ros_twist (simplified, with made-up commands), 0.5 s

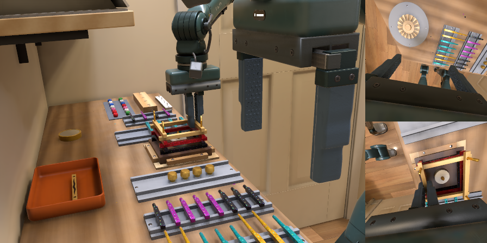R 467 -263 63, 0 0 -100, 100 1 0, 7. L 533 207 201, 0 0 -100, 0 -100 0, 110. Base. Camera 695 470 322, -25 -91 -32, -96 28 -6

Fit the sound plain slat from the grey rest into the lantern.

right_twist: {linear: {x: 0.000, y: 0.000, z: 0.000}, angular: {x: 0.00, y: 0.00, z: 0.02}}
right_gripper: {position: 0.020}
left_twist: {linear: {x: 0.000, y: 0.000, z: 0.000}, angular: {x: 0.00, y: 0.00, z: 0.00}}
left_gripper: {position: 0.110}
cmd_vel: {linear: {x: 0.000, y: 0.000}, angular: {z: 0.000}}
